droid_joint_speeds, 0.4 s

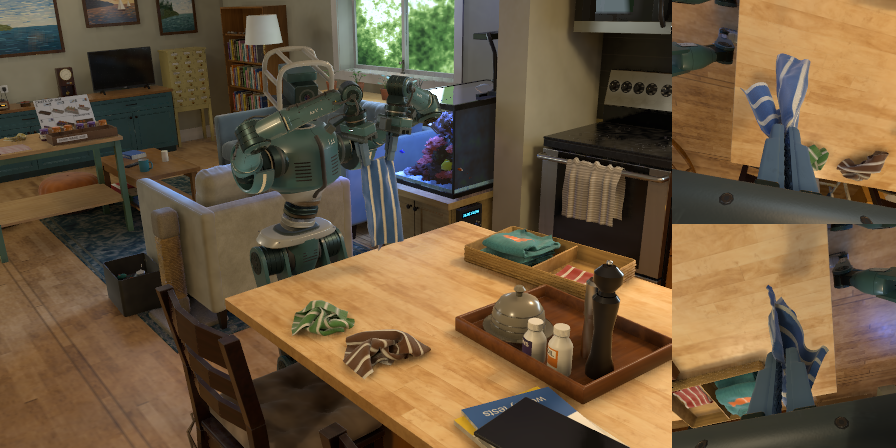R joints 121 23 -87 81 123 -98 -26, 443 -45 358, 0 21 -98, -100 -1 0, 6. L joints 119 23 -83 81 120 -100 -25, 445 48 357, 1 -21 -98, 100 0 0, 3. Torso joints 458. Base. Camera 1956 -1214 843, -77 54 -33, 58 81 -5

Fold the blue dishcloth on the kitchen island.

[0.00, 0.00, 0.00, 0.00, 0.00, 0.00, 0.00, 1.00, 0.00, 0.00, 0.00, 0.00, 0.00, 0.00, 0.00, 1.00, 0.000, 0.000, 0.000, 0.000]
